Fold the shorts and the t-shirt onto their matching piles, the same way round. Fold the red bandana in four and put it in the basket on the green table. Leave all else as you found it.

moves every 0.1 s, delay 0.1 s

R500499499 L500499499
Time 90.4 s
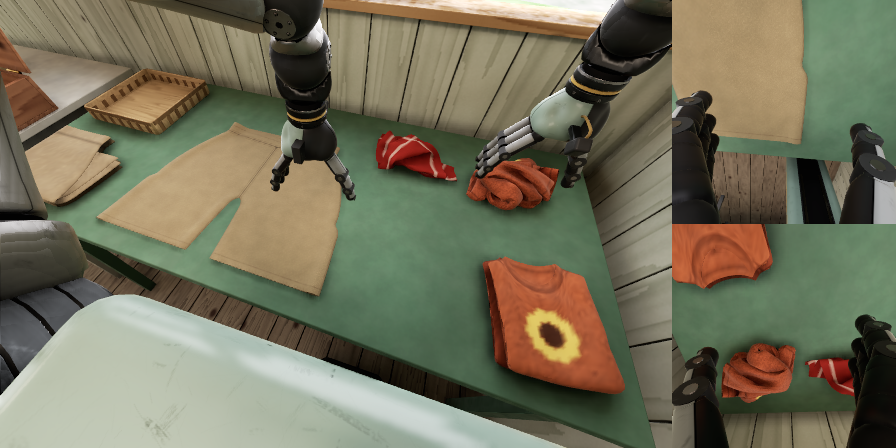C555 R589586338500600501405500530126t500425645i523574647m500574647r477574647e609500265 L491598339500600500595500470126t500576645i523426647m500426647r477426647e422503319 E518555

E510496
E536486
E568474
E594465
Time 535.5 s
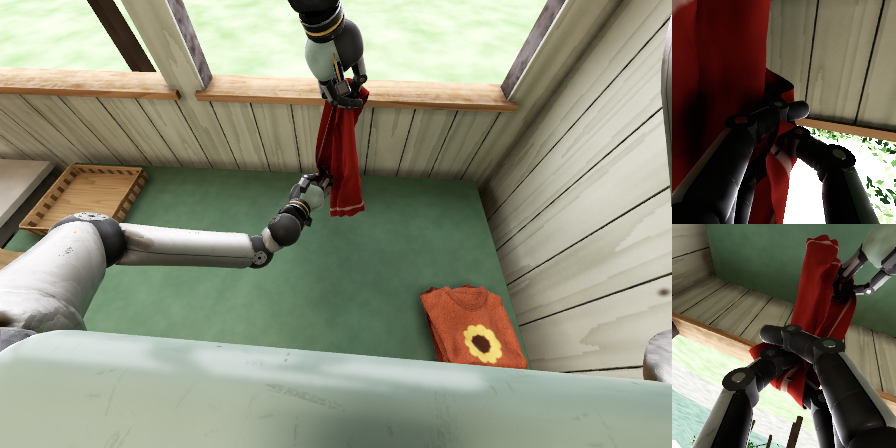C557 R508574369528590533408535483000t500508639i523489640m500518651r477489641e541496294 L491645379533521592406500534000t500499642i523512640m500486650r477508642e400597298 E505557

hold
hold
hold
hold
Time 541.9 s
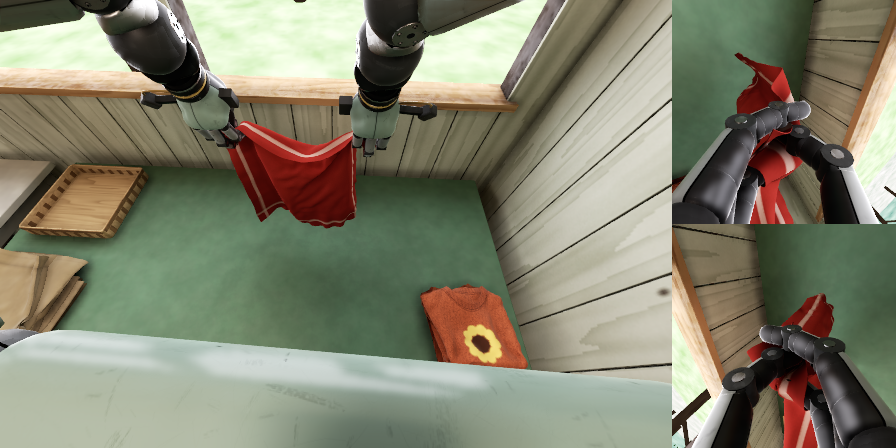C557 R517589356502590544495544410000t500509639i523489640m500518651r477487640e572487288 L449589359502590543504456590000t500497641i523513639m500485650r477513639e384520294 E505557

Lm500529487
hold
hold
Lt500482487
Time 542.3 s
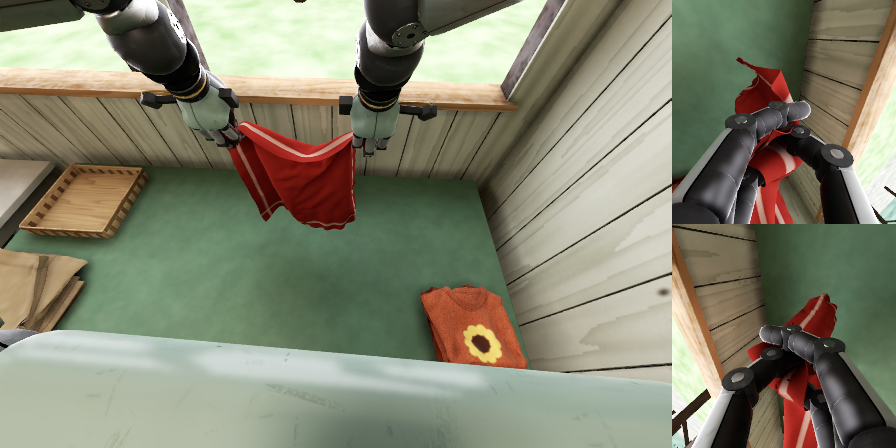C557 R517589356502590544495544410000t500509639i523489640m500518651r477487640e572487288 L449589359502590543504456590000t500497641i523513639m500485650r477513639e384520294 E505557

hold
hold
hold
hold
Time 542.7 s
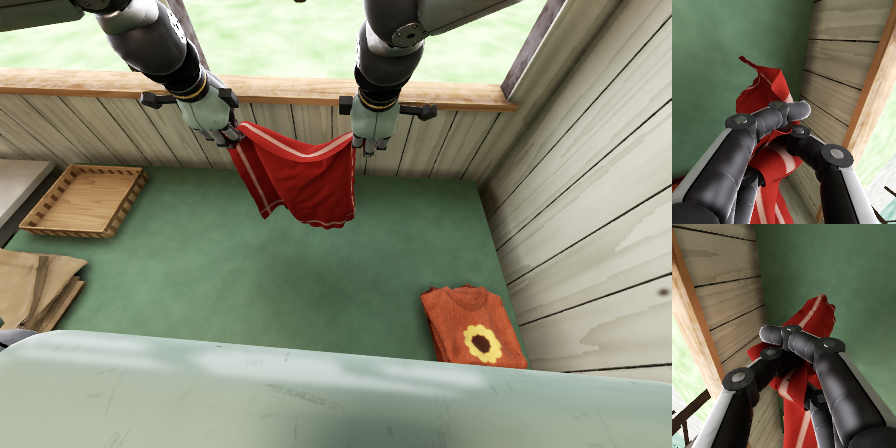C557 R517589356502590544495544410000t500508639i523489640m500518651r477487640e572487288 L449589359502590543504456590000t500497641i523513639m500485650r477513639e384520294 E505557

hold
hold
hold
hold
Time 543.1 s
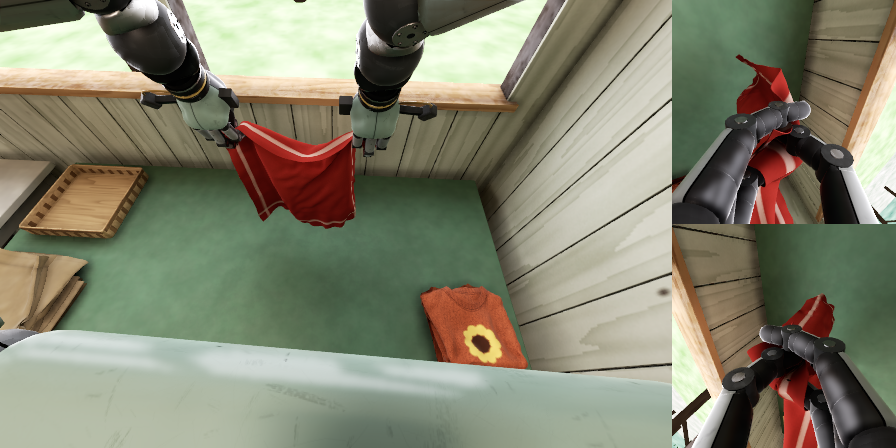C557 R517589356502590544495544410000t500509639i523489640m500518651r477487640e572487288 L449589359502590543504456590000t500497641i523513639m500485650r477513639e384520294 E505557

hold
hold
hold
hold
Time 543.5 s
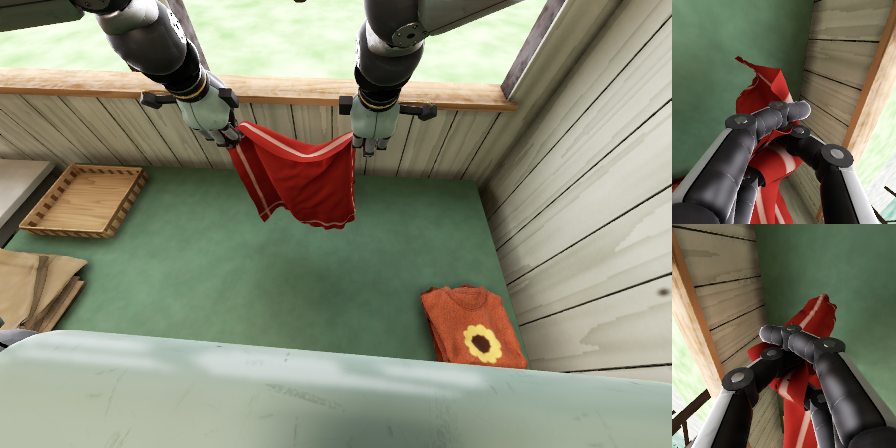C557 R517589356502590544495544410000t500508639i523489640m500518651r477487640e572487288 L449589359502590543504456590000t500497641i523513639m500485650r477513639e384520294 E505557

hold
hold
hold
hold
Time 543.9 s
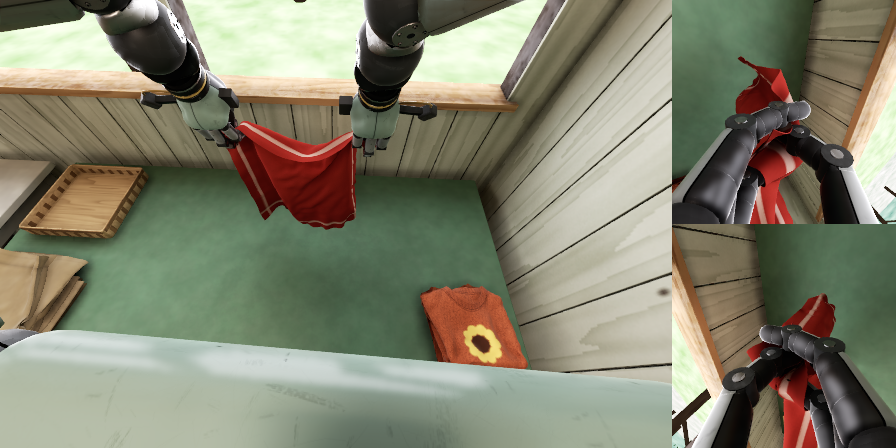C557 R517589356502590544495544410000t500508639i523489640m500518651r477487640e572487288 L449589359502590543504456590000t500497641i523513639m500485650r477513639e384520294 E505557

hold
R502499498 L500499498
R504499498 L498499498e500497498
R505499498 L497499499e500495497
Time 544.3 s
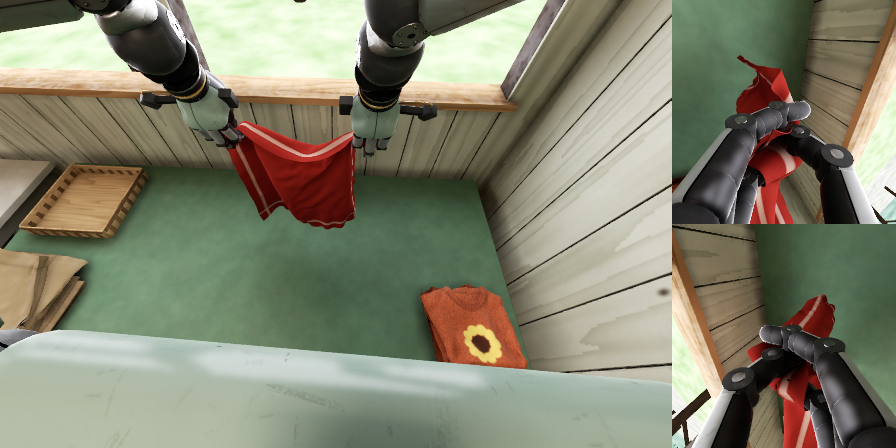C557 R517589356502590544495544410000t500509639i523489640m500518651r477487640e572487288 L449589359502590543504456590000t500497641i523513639m500485650r477513639e384520294 E505557

R505499498 L498499499e500496497
R505500498 L497499499e500496497
R506500498 L497499498e500496497
R506499499 L497498499e500496497
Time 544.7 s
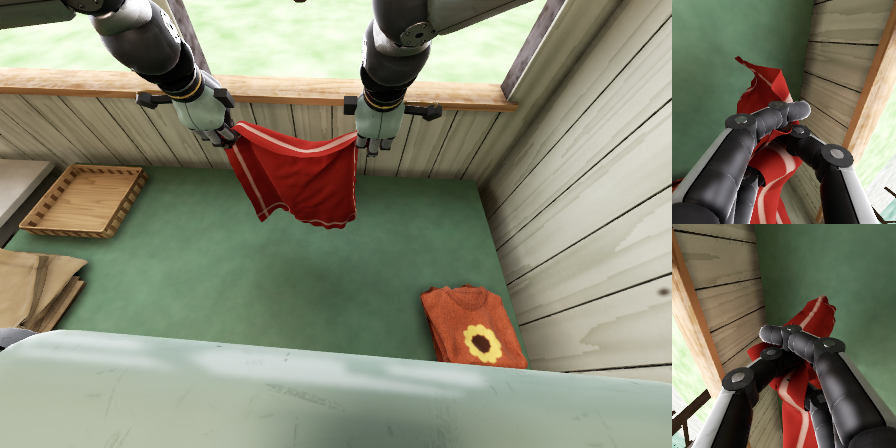C557 R519589356502590544495544410000t500508639i523489640m500518651r477487640e573487288 L447589359502590543504456590000t500497641i523513639m500485650r477513639e383518292 E505557

R505499499 L497499499e500496497
R505499498 L496499499e500496497
R505499498 L497499498e500496497
R506499498 L497499498e500496497
